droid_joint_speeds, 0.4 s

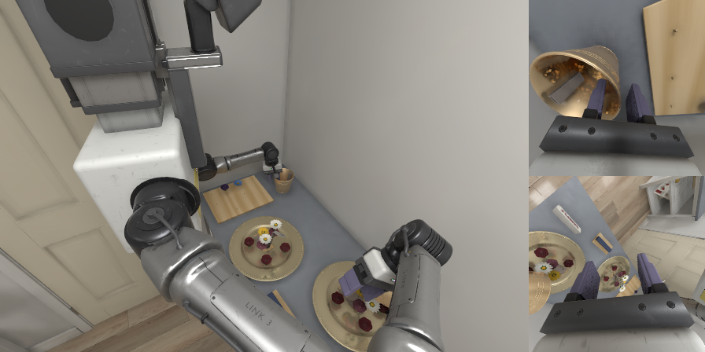R joints 94 58 -103 103 -65 105 -38, 413 -332 409, -58 2 -82, -81 11 58, 60. L joints 3 23 8 88 26 -86 69, 438 434 81, 15 -4 -99, -96 23 -16, 34. Torso joints 670. Base. Camera 151 -542 975, 17 73 -66, 97 -23 0

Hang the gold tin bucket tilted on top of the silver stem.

[0.00, 0.00, 0.00, 0.00, 0.00, 0.00, 0.00, 0.36, 0.00, 0.00, 0.00, 0.00, 0.00, 0.00, 0.00, 1.00, 0.000, 0.000, 0.000, 0.000]
